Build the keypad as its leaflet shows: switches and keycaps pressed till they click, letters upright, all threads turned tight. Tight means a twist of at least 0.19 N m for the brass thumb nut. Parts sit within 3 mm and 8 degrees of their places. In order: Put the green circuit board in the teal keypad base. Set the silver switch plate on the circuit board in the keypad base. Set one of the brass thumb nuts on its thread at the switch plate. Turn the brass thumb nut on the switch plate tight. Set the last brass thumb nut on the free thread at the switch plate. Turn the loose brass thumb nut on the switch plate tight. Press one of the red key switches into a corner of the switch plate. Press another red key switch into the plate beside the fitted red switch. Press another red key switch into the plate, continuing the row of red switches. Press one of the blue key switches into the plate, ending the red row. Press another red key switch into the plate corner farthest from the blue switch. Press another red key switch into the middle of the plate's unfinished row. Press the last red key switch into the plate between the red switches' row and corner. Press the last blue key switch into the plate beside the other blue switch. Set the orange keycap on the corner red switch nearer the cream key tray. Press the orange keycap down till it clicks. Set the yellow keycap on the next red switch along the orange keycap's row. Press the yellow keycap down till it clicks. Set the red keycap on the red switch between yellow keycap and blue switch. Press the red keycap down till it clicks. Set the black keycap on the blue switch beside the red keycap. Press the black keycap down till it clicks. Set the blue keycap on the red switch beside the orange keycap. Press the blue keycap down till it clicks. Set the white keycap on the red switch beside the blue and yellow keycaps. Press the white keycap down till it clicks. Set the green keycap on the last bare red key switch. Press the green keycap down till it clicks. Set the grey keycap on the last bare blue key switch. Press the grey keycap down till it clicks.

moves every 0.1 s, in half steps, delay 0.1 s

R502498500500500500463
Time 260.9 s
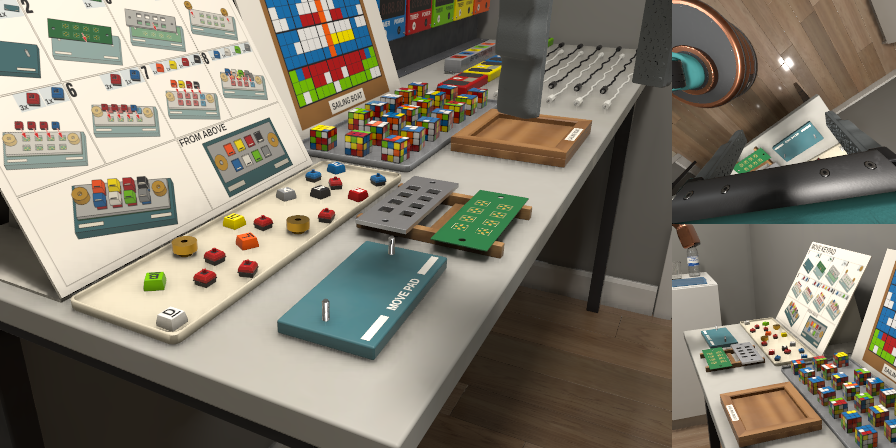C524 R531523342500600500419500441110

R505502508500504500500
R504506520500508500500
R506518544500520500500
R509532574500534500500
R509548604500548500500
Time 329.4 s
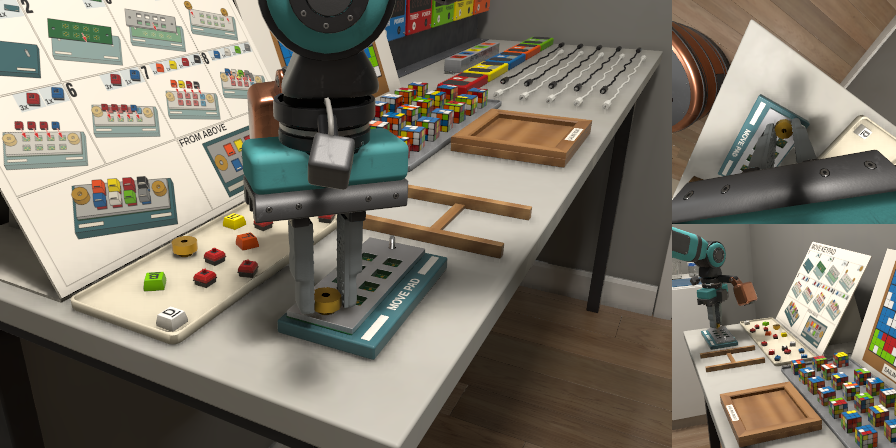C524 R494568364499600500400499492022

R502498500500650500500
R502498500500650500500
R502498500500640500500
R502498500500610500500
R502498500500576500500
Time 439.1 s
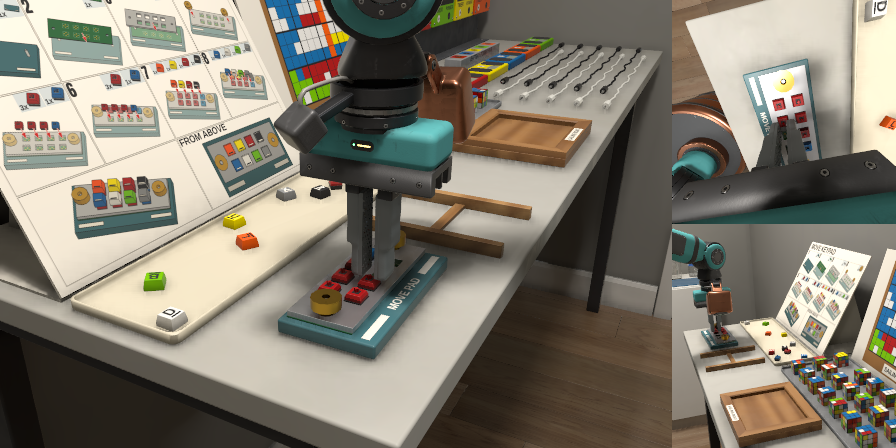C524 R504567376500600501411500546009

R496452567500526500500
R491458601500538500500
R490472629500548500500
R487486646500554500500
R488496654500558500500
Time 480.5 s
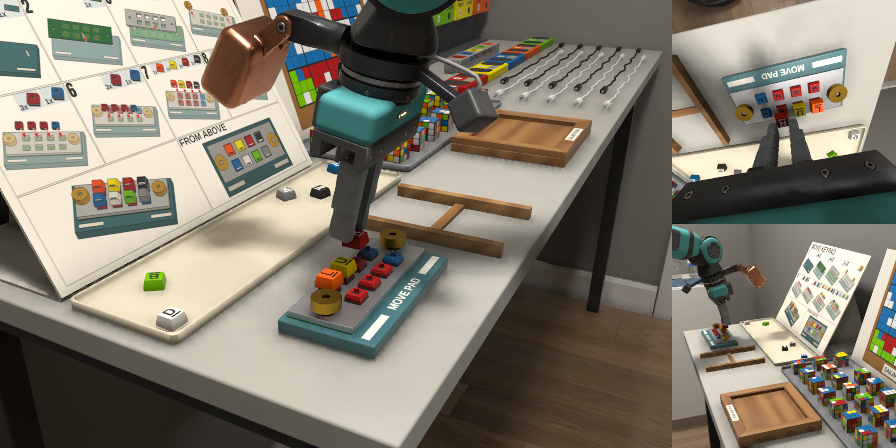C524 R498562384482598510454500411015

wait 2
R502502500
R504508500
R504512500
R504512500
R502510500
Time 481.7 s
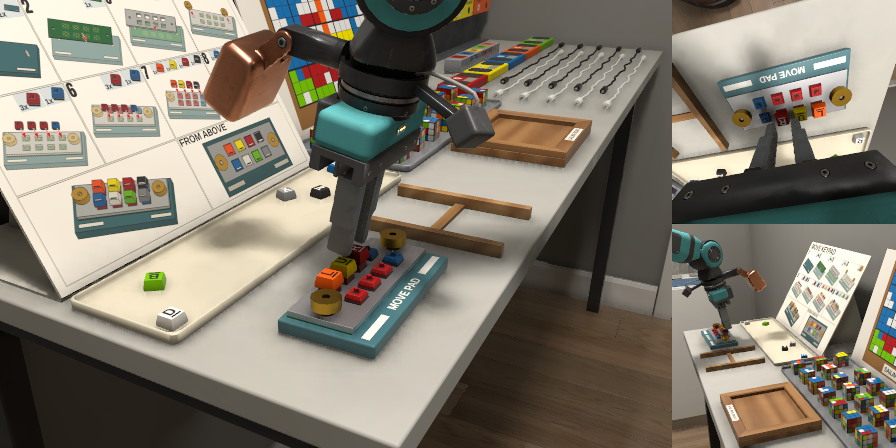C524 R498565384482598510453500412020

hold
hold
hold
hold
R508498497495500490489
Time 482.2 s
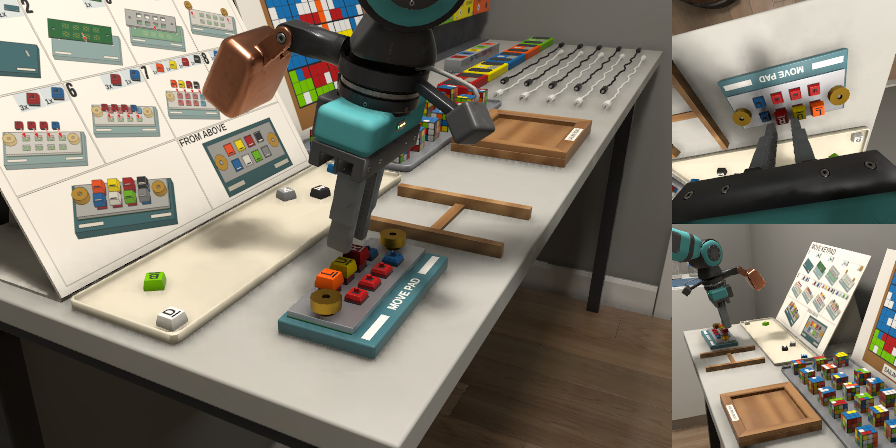C524 R498564384482598510453500412020

R512498497490500481500
R514500495485500471500
R512500495483498469500
R510512495488498477500
R506522497
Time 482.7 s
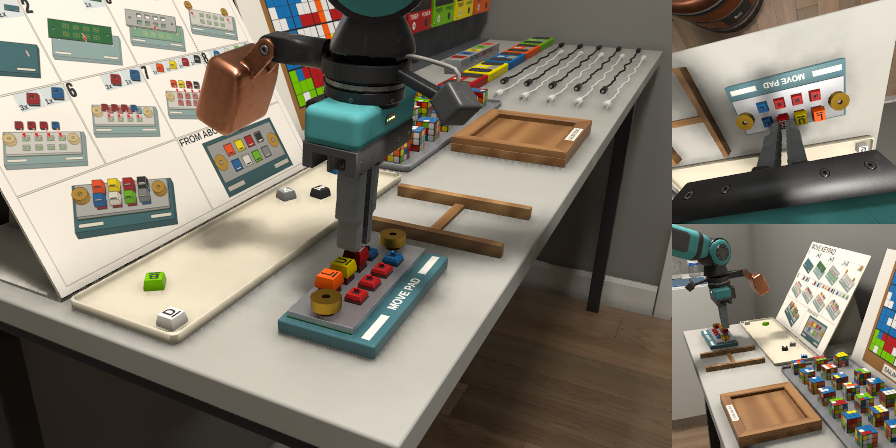C524 R500565383498600502454500411009

R506528497
R506530499
R504532500
R504528500
R504516500
R504504500
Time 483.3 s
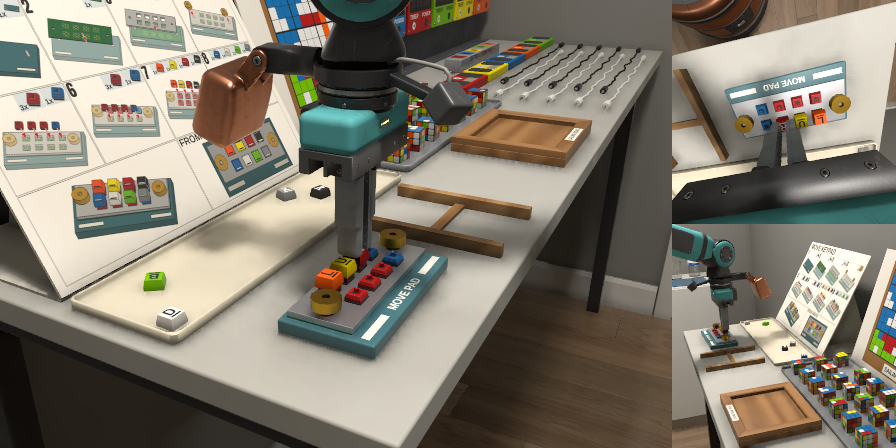C524 R500566383499600501454500411009

R506498499
R506492499
R506494499
R504498500
hold
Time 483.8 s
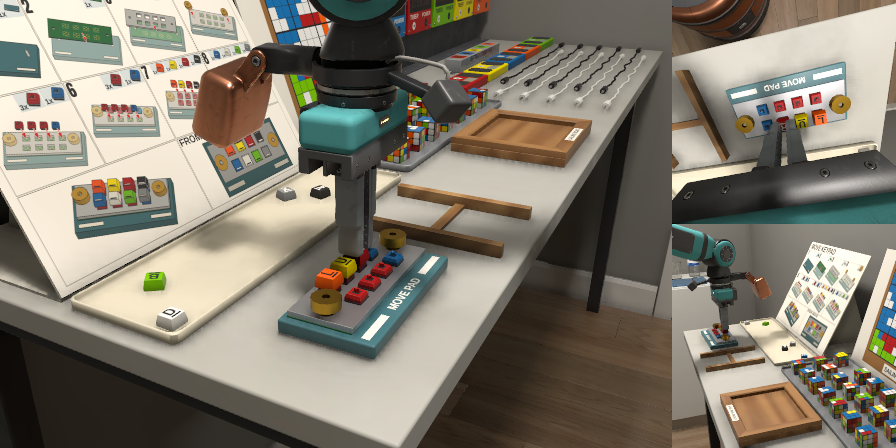C524 R500565383500600501454500411009

hold
hold
R502492500
R501484506500502502500
R496472524500504504500
R493466551503508508515
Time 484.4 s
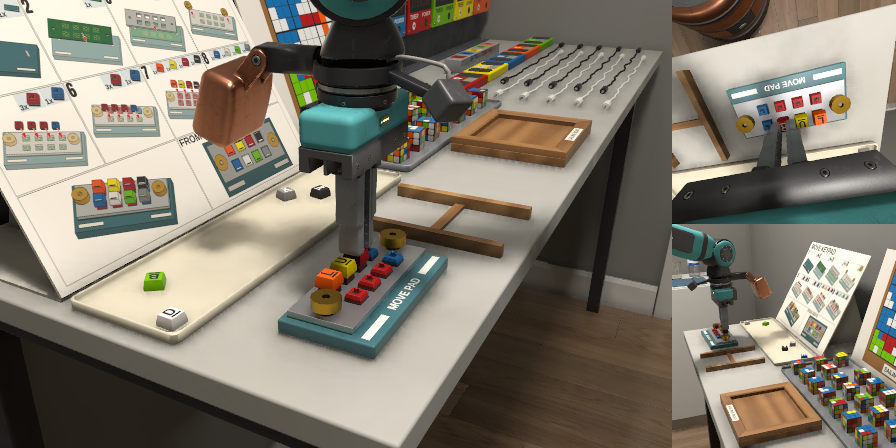C524 R500564384500600501454500411009

R486470586507512513500
R480478616512514519500
R476490639514518521500
R475498649514518523500
R474506655516520523500
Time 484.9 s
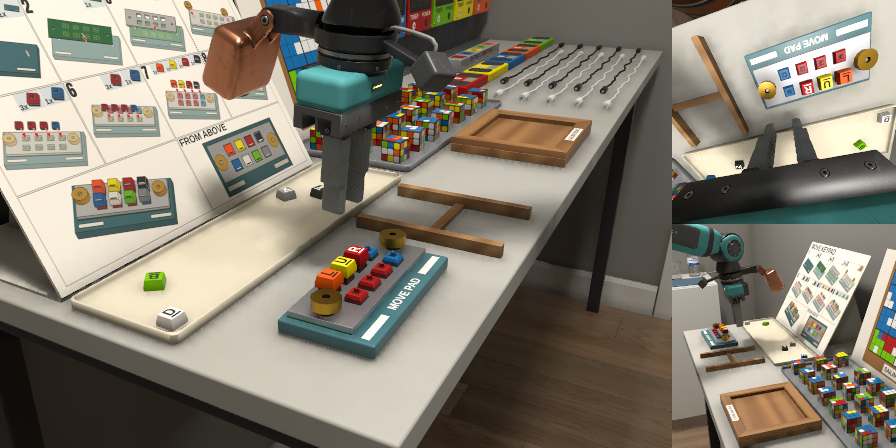C524 R497560403490599506446500416024

R474512655518520522500
R473516649518518522500
R476516637518516520500
R482512608513514515500
R489508577511510511500
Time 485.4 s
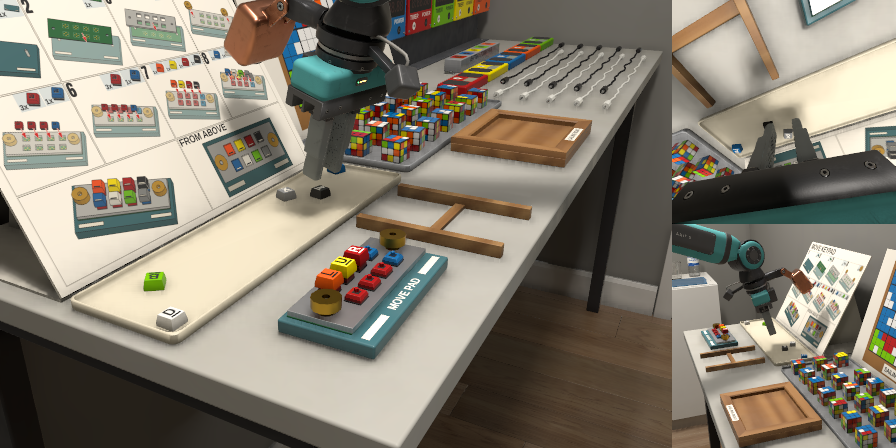C524 R491564432477596519436500424024

R494502545
R498500520
hold
hold
hold
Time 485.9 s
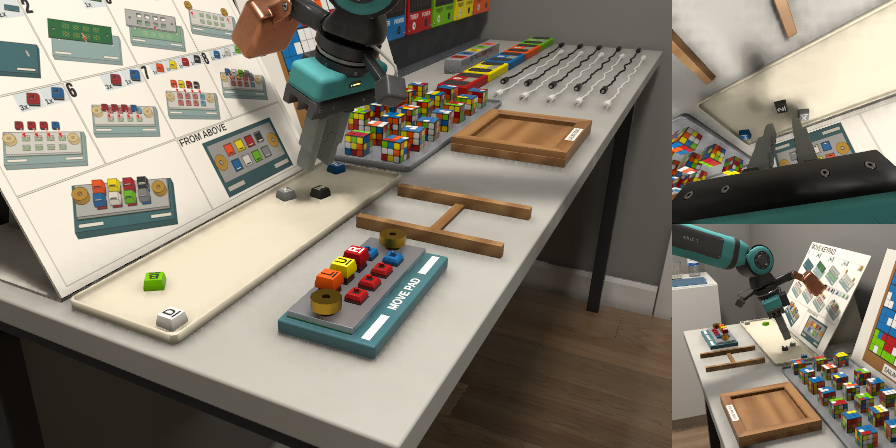C524 R490565440475594523433500426024

hold
R502510500
R502524498500498500500
R502532498
R504532498
R504524500
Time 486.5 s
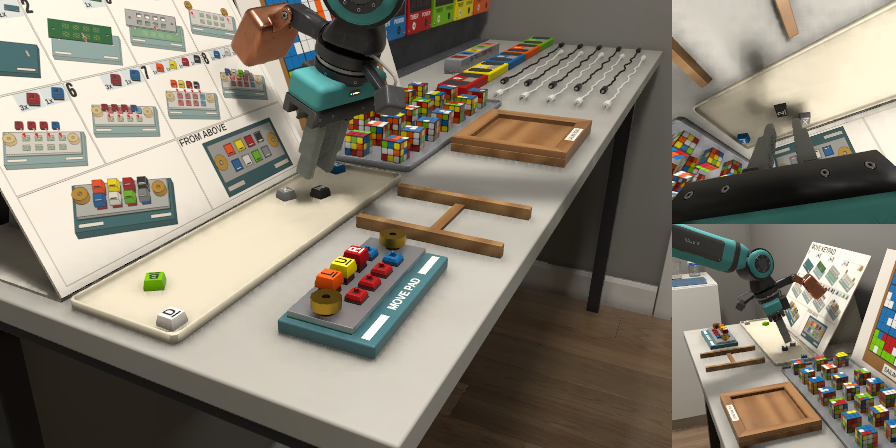C524 R489568440475594523434500425024

R502514500
R502506500
hold
hold
hold
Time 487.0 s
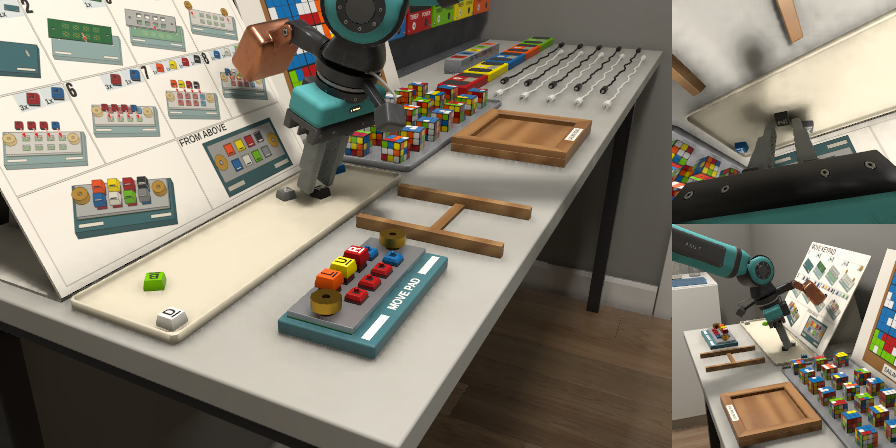C524 R490571440475594523434500425024

R502498500500500502489
hold
hold
R502498500500500500500
R502496500
R502488500
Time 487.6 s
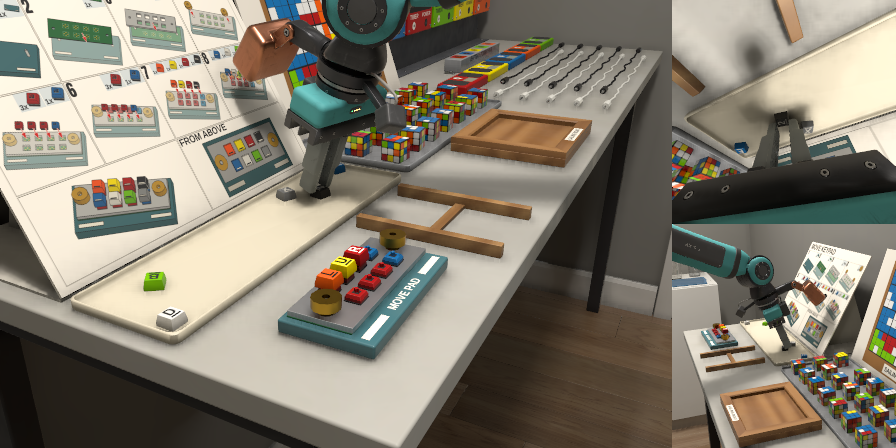C524 R490571440474594523434500425015

R502478498500498500500
R505456491500492500500
R508440481500482500500
R512434459500462500500
R517440438500440500500
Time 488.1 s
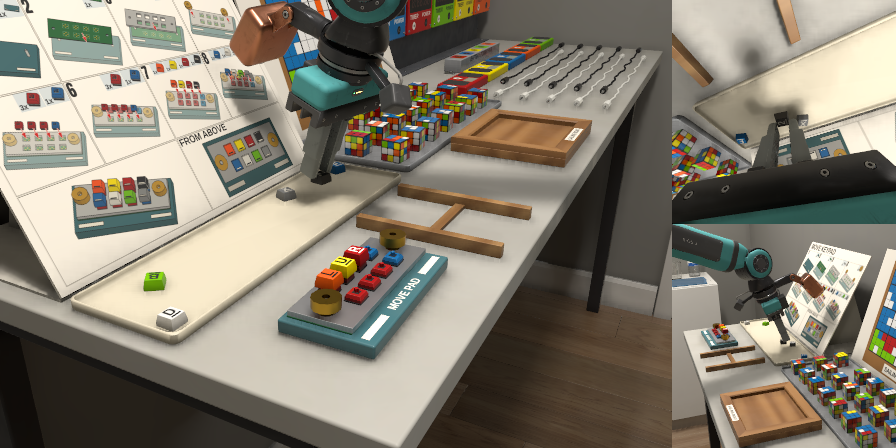C524 R490564437473594521440500420015

R523458416500418500500
R525476403500404500500
R529488395500398500500
R529496393498394500500
R528502391498394500500
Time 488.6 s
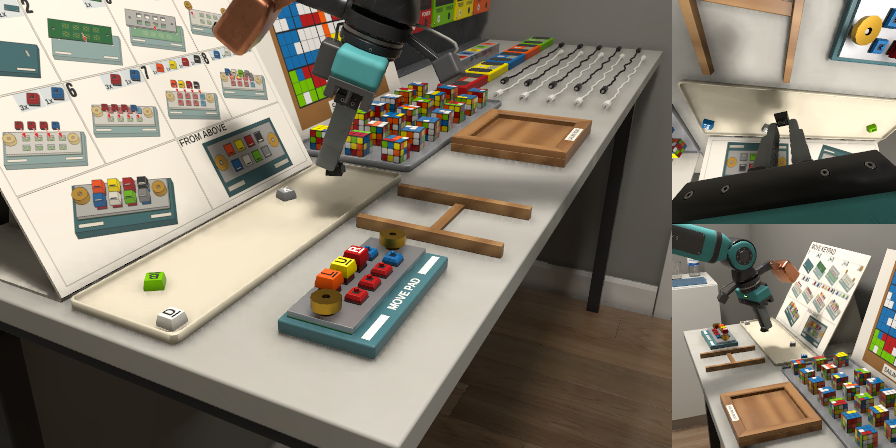C524 R495559419467594502499501400015

R528506391498394500500
R528508389498394500500
R528508391498394500500
R529506395498398500500
R525506403498406500500
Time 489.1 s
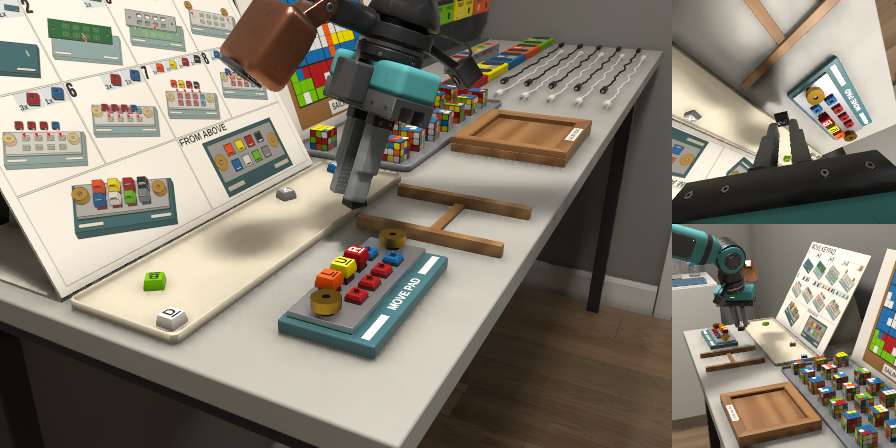C524 R500561398474594479565501424015

R521504424496426500500
R515502444498446498500
R511500469498468498500
R507500485
hold
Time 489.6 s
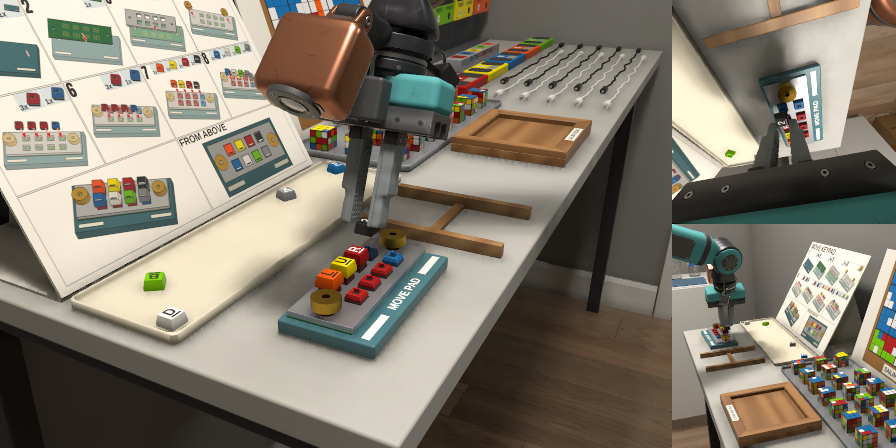C524 R502561387483594471588501452015

hold
hold
R502504500
R502510500
R502514500
R502514500
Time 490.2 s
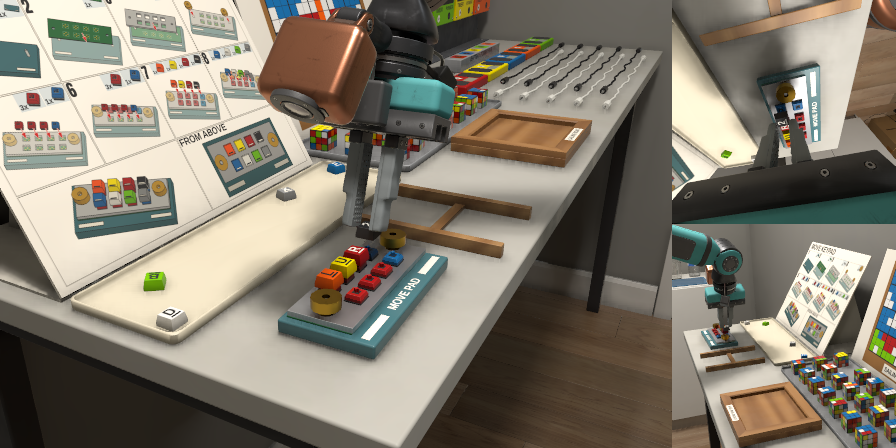C524 R502562387484594470589500454015

R502510500
R504506500500500500505
hold
hold
R502498500
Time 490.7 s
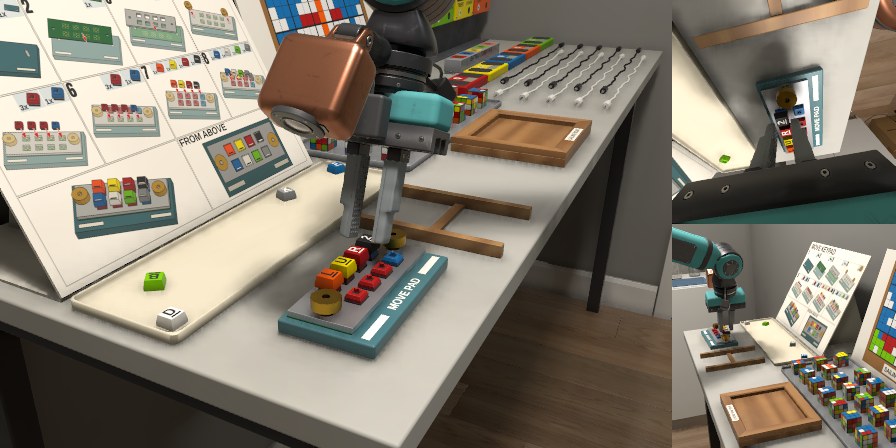C524 R502565387484594470589500453020

hold
R502492500
R502486500
hold
R502490500
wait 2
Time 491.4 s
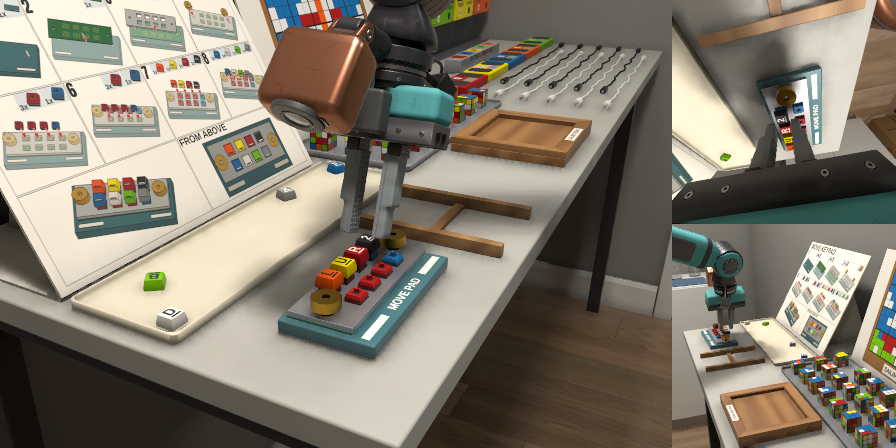C524 R502563387484594470589500453020

hold
R504498502512500495489
R504500504523500490500
R507500505533500485500
R507500507535500483500
R507500509536500481500
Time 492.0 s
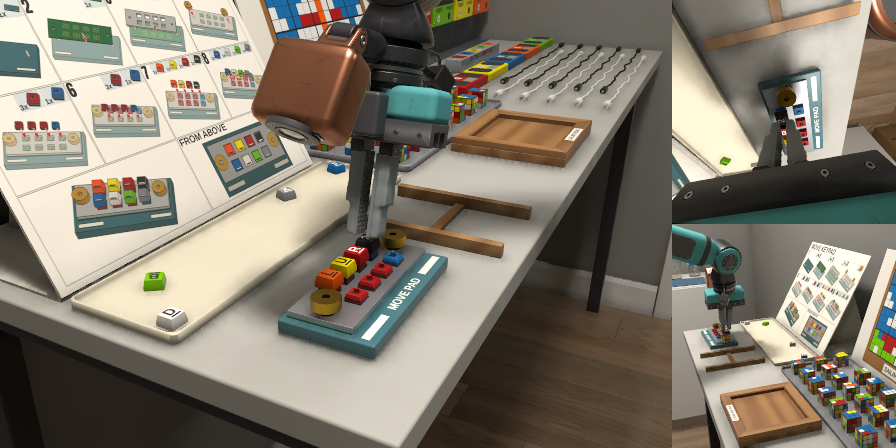C524 R503564387490598482589500454008

R507502509534500481500
R505512506527500486500
R504522504
R504528500
R504530500
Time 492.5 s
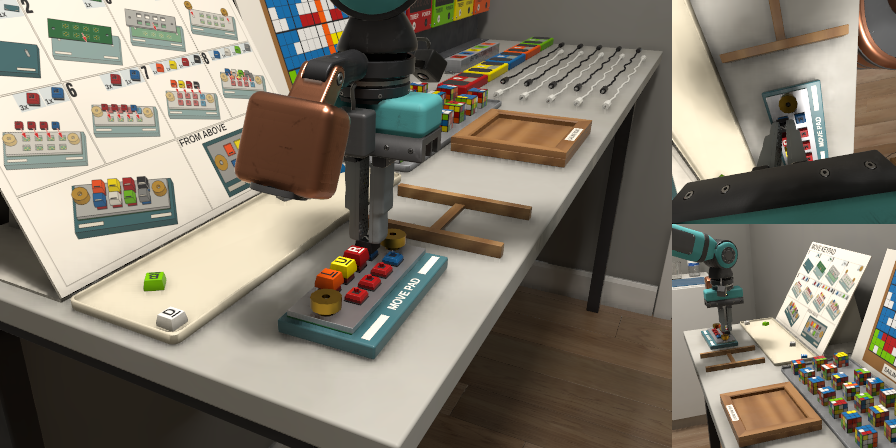C524 R503565389500600499589500454008

R502530500
R502528500
R502516500
R502504500
R502496500
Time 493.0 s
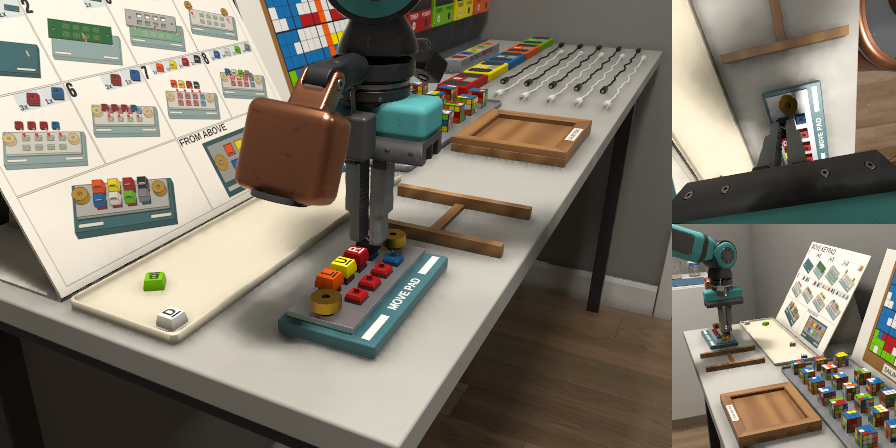C524 R503566389500600501589500454008

R502492500
R502494500
R504498500
hold
hold
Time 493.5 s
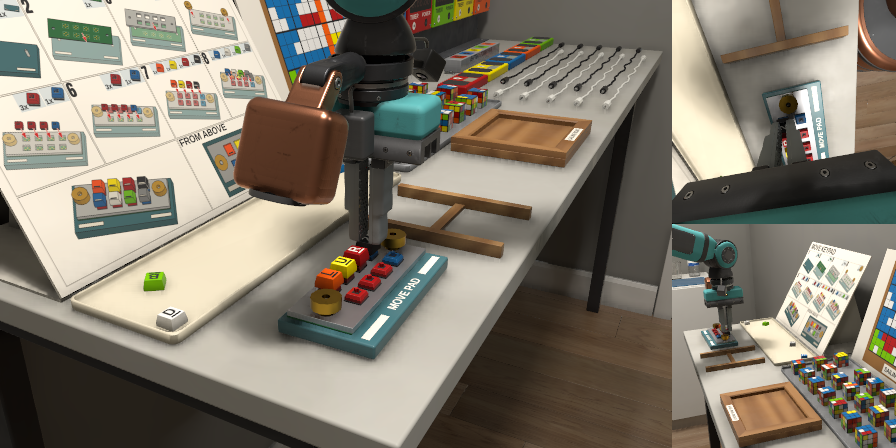C524 R503565389500600500589500454008

hold
R502492502
R501482508
R499468528498504502500
R495460553496508502515
R490464589492514505500
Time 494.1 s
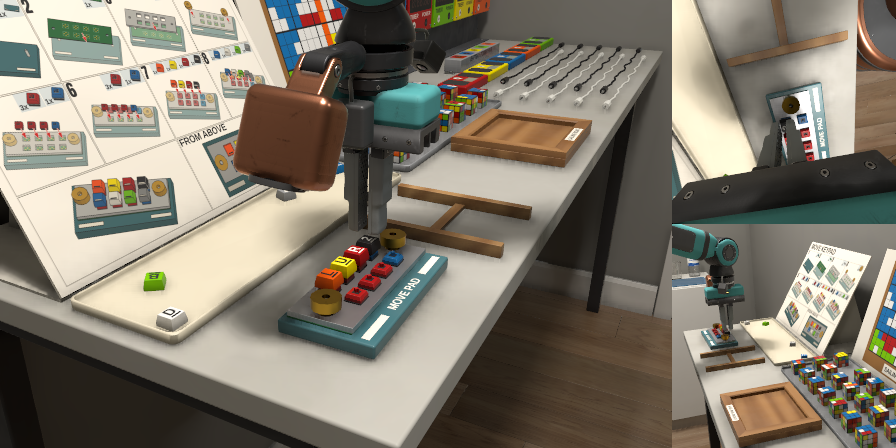C524 R503562392499600500588500452010

R487474620490518505500
R484486640491522507500
R483494650491522507500
R482504656491524509500
R482510658491524509500
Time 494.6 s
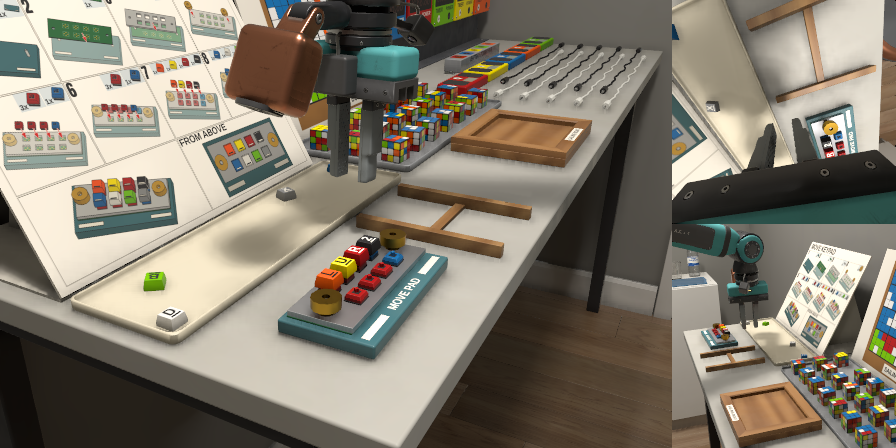C524 R499559419495600493580500440023

R482516658491524509500
R482518656491524509500
R483520650491522509500
R484518638493520509500
R490514609495516507500
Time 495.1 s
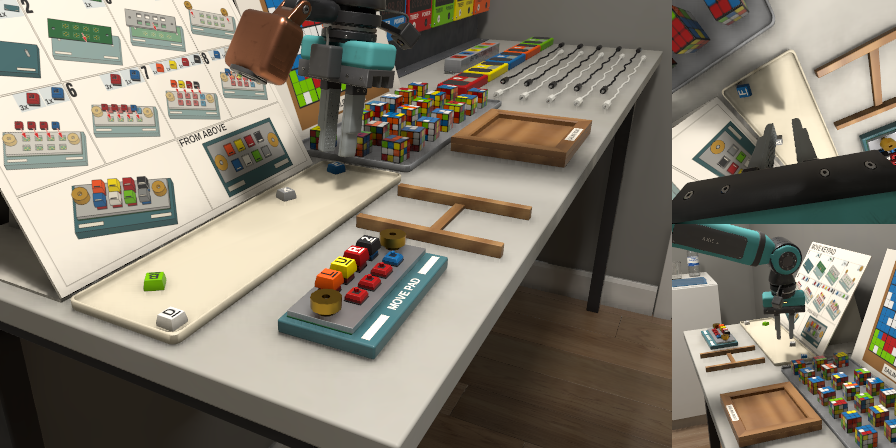C524 R495563449487598487570499428023

R493510577498512504500
R496504543500506504500
R500500520
hold
hold
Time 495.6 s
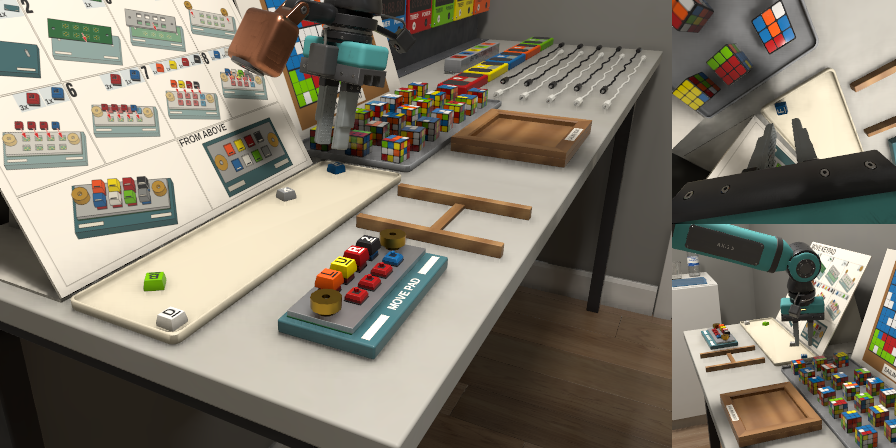C524 R494565459484598486566500425023

hold
hold
R502512500
R502524500
R502534500
R504532498
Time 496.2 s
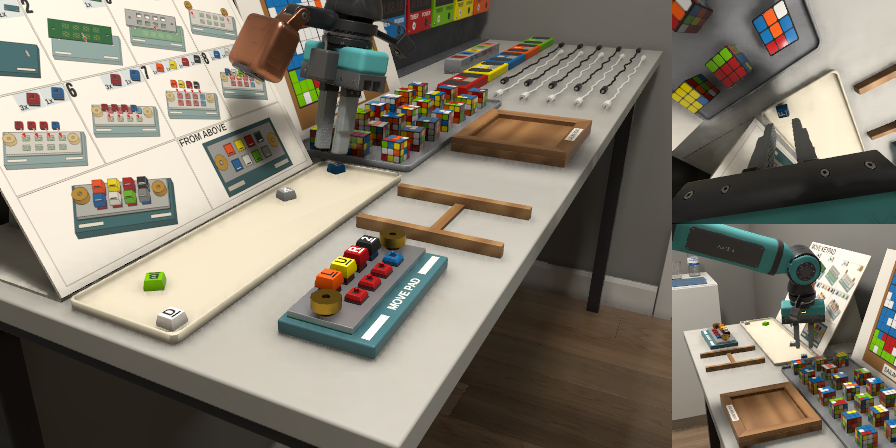C524 R494568459484598487566500425023

R504522498
R502512500
R502506500
hold
hold
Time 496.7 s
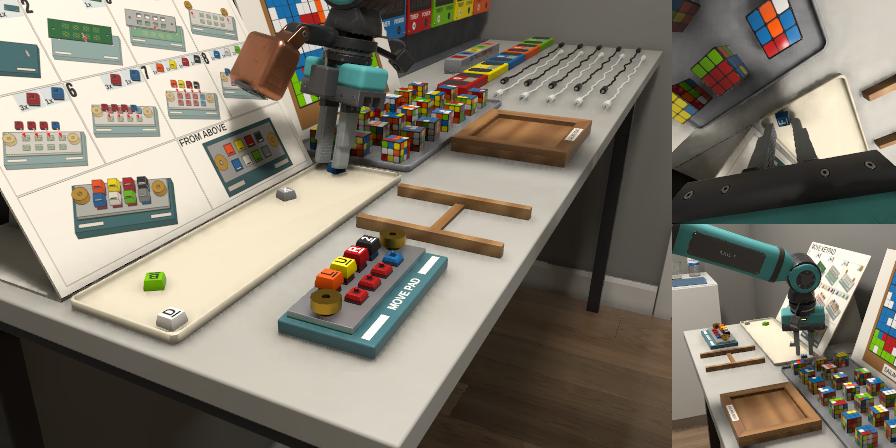C524 R494572459484598487566500425023

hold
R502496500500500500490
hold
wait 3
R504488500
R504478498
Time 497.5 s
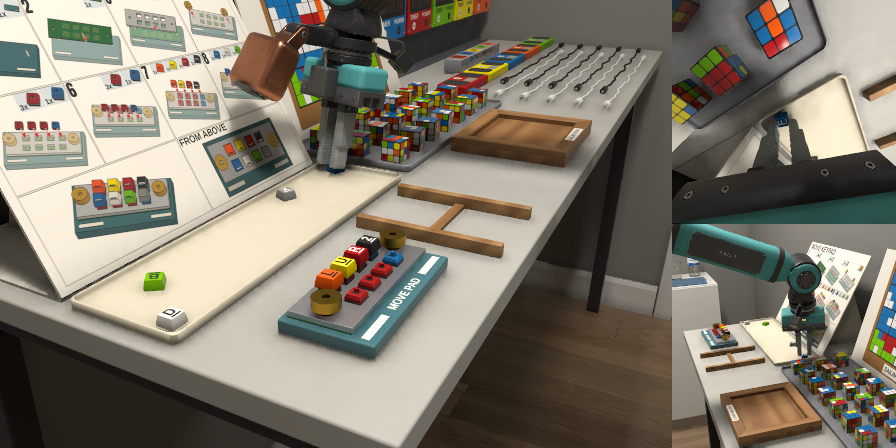C524 R494572459484598487566500425015

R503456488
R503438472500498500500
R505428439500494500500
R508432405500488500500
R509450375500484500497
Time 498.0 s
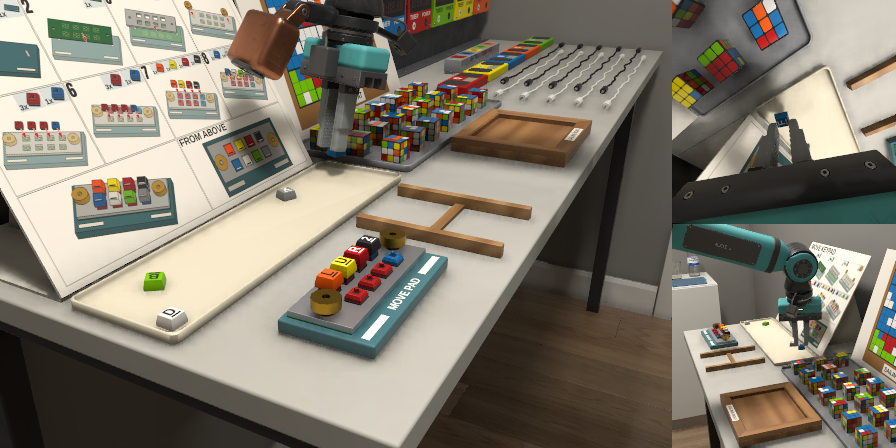C524 R494564455485598486567500426016

R511468354500482500500
R512484344500482500500
R512494340498482500500
R512500338498482500500
R512506338498482500500
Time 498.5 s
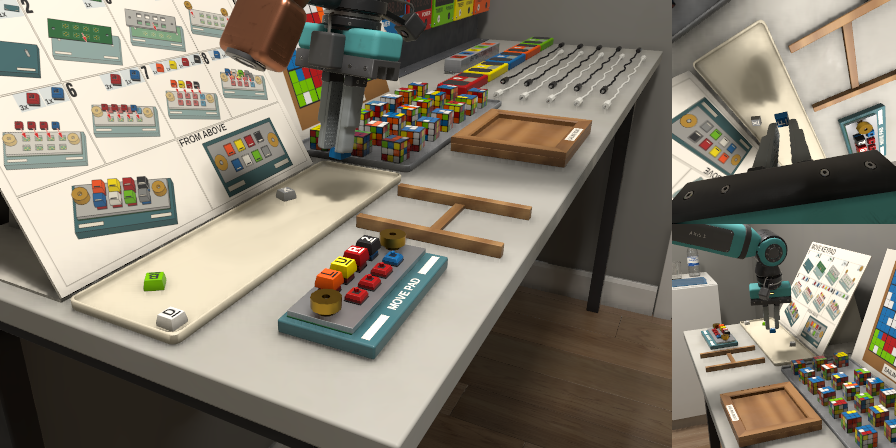C524 R496557425487598485576501435015

R512508338498482500500
R514510338498482500500
R511512336498482500500
R512512338498482500500
R510510344498482500500
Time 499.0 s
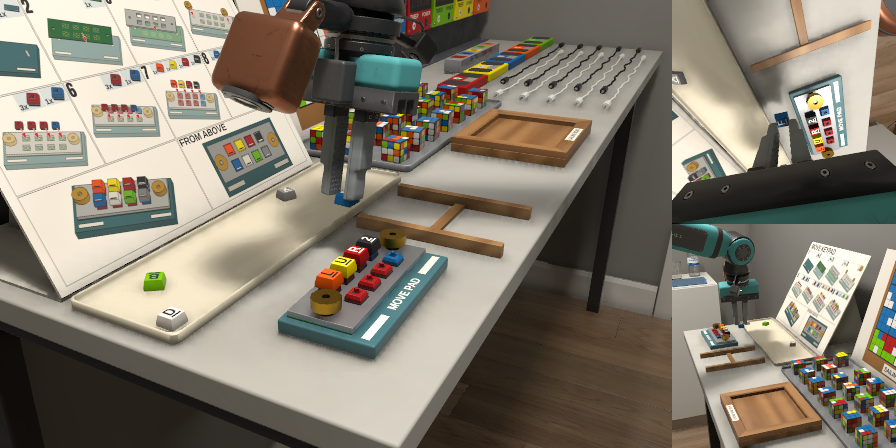C524 R498559396489598484583500444015

R511510358498484502500
R510508387498486502500
R507506419
R504502453498494500500
hold
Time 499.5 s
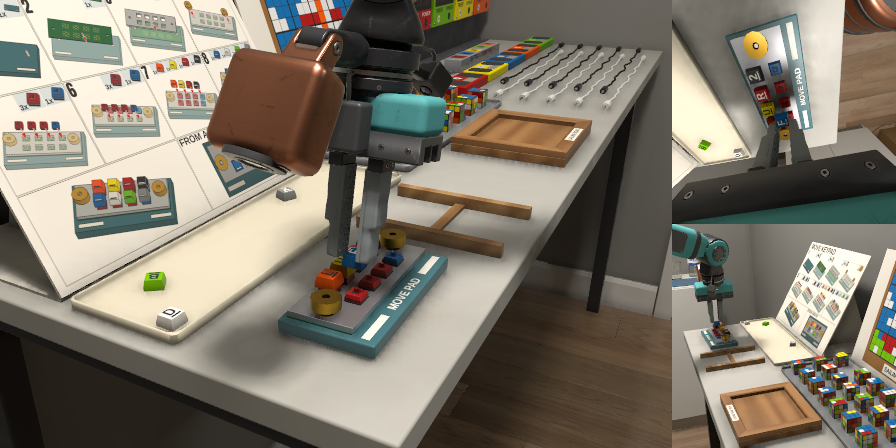C524 R499562369490598482588501453015

hold
R502498498500500500500
hold
hold
R502500498
R502506498
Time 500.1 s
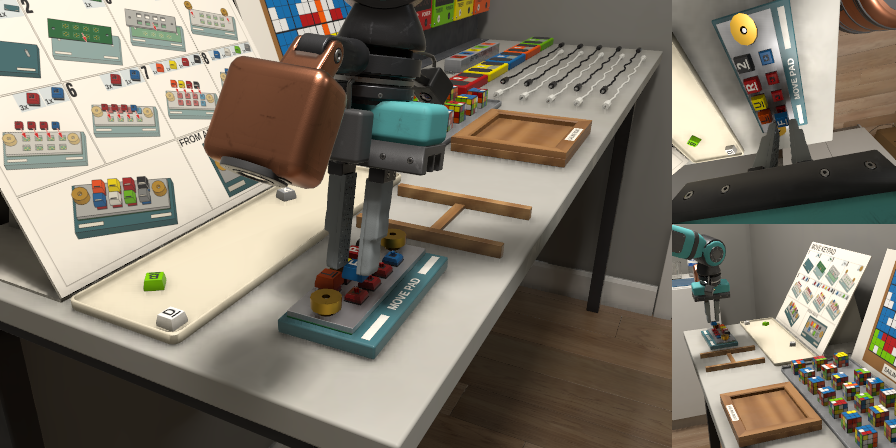C524 R499562367490598482589500454015

R502510498
R502512500
R502510500
R502506500500500500505
hold
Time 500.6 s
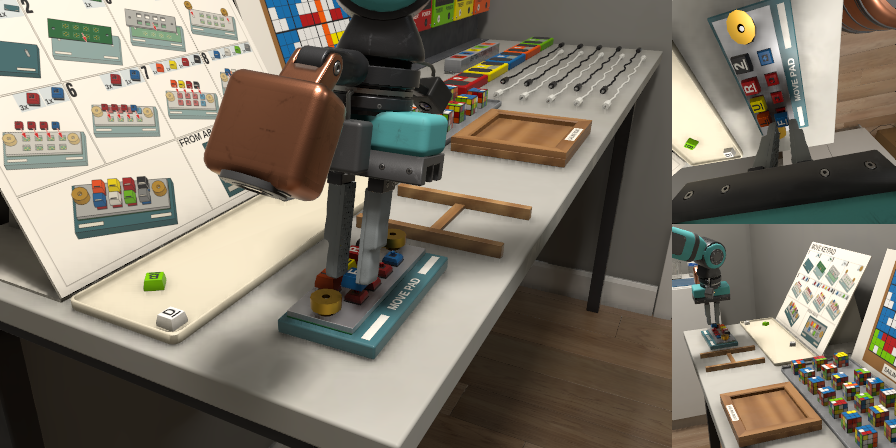C524 R499564367490598482589500453015

R504500500
hold
hold
R502494500
R502490500
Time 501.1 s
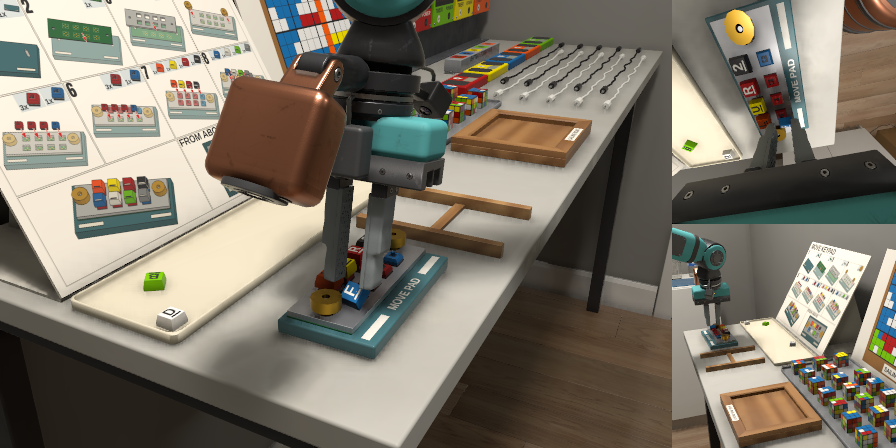C524 R499565367490598482589500453020

R502488500
hold
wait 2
R502498500
hold
R502498500502500500489
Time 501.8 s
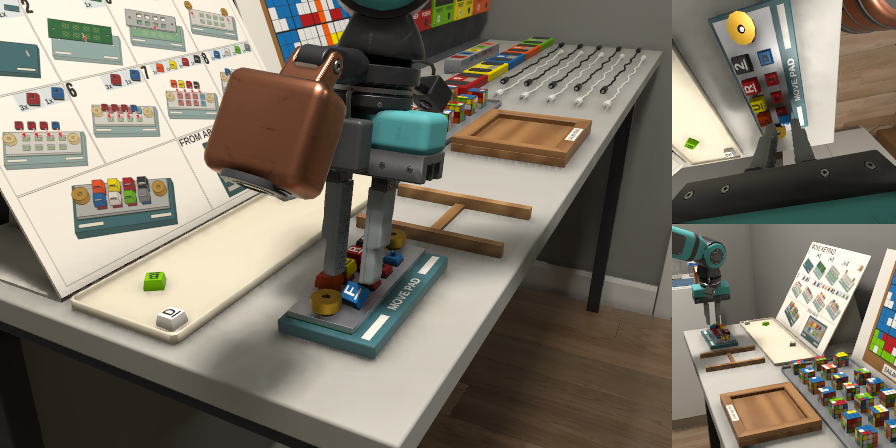C524 R499564367490598482589500453020

R504498504510500495500
R507500507519500490500
R507500511527500486500
R509500511531500483500
R507504509523500488500
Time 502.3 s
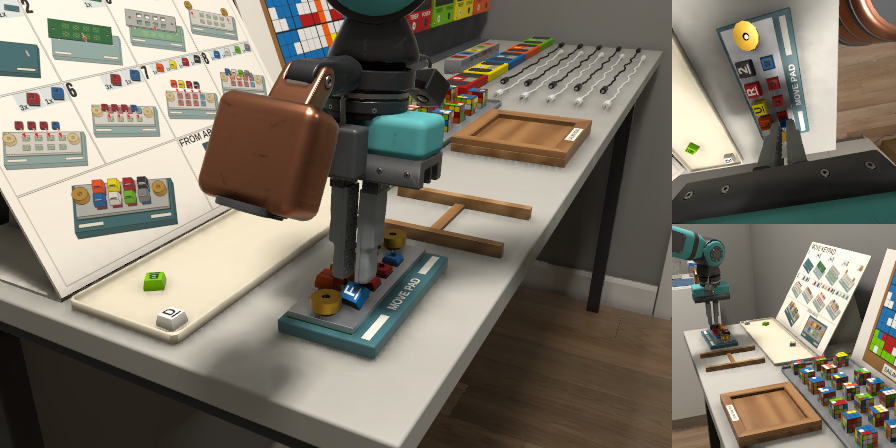C524 R500564369497600494589500454008

R507508505513498493500
R504508502506488497500
R502504500502476500500
R502502500500466500500
R502500500500464500500
